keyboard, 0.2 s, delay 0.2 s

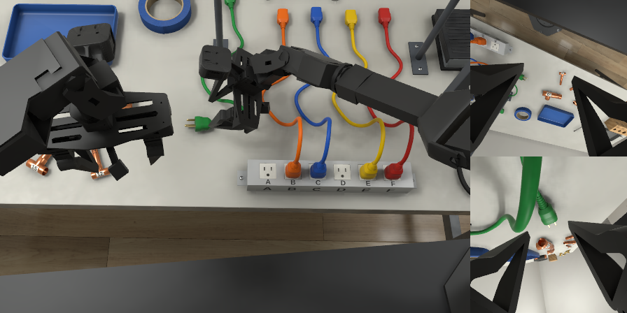R -40 780 409, -64 76 -4, 1 -5 -100, 53. L -141 553 221, 2 100 -3, -99 2 -15, 66. Camera 840, 0 93 38, 100 0 0

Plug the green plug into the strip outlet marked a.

R> a7 f17 s3 i2 q2 l1 x17
